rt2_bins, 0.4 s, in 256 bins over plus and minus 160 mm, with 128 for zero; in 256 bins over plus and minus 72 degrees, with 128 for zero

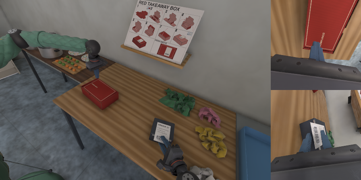R 737 -517 880, 53 78 -32, 34 15 93, 29. L 784 72 947, 0 0 -100, -100 1 0, 0. Base. Camera 394 -571 1475, 60 45 -66, 66 -75 8

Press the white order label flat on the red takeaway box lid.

0 128 128 127 128 128 128 255 128 128 128 128 128 128 254 128 128 128
